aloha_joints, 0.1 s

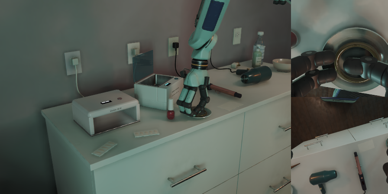R joints -35 32 4 73 -51 106 -82, 532 28 419, 0 0 -100, 0 100 0, 152, tips 0 -92 177, 15 90 178, -15 90 178. L joints 9 44 -9 98 -46 47 117, 580 399 11, -6 12 -99, 46 -88 -14, 10, tips 0 17 158, 15 -15 160, -15 -15 160. Torso joints 516. Camera -333 818 457, 91 -23 -35, -26 -97 -3
[0.154, 0.765, -0.152, 1.703, -0.805, 0.823, 2.046, 0.06, 0.000, 0.017, 0.158, 0.015, -0.015, 0.160, -0.015, -0.015, 0.160, -0.616, 0.557, 0.070, 1.282, -0.896, 1.856, -1.431, 1.00, 0.000, -0.092, 0.177, 0.015, 0.090, 0.178, -0.015, 0.090, 0.178, 0.516]

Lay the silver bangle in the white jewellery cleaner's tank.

[0.153, 0.771, -0.152, 1.700, -0.803, 0.821, 2.049, 0.07, 0.000, 0.017, 0.159, 0.015, -0.015, 0.160, -0.015, -0.015, 0.161, -0.616, 0.557, 0.070, 1.281, -0.896, 1.857, -1.432, 1.00, 0.000, -0.092, 0.177, 0.015, 0.090, 0.178, -0.015, 0.090, 0.178, 0.516]
